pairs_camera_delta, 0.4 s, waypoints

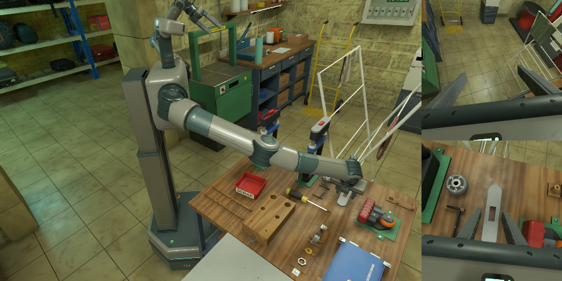R 620 243 1118, 36 50 79, 77 31 -55, 51. L 22 -723 1578, 77 42 48, 47 14 -87, 128. Base. Camera 1709, -7 -83 -56

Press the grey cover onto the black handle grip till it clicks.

R: position x=+0 y=+1 z=+0 rotation rx=-0.1 ry=+0.0 rz=+0.0 grip=-34 | L: position x=+0 y=+0 z=+0 rotation rx=+0.0 ry=+0.0 rz=+0.0 | base forward=+0 left=+0 turn_left=+0.0
